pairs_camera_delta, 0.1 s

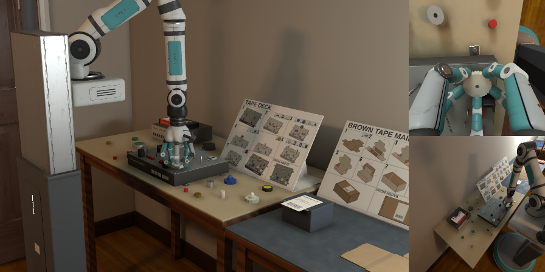R -100 102 1933, -1 96 27, -95 -9 30, 43, tips 0 -29 146, 28 -9 146, 18 24 146, -17 24 146, -28 -8 146. Base. Camera 1484, 0 -96 -26

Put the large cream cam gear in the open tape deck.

position x=+0 y=+6 z=+1 rotation rx=+0.0 ry=+0.0 rz=-0.1 grip=-15 thumb thumb_x=+0 thumb_y=+8 thumb_z=-4 index index_x=-11 index_y=+5 index_z=-5 middle middle_x=-6 middle_y=-11 middle_z=-5 ring ring_x=+6 ring_y=-10 ring_z=-5 little little_x=+11 little_y=+3 little_z=-5
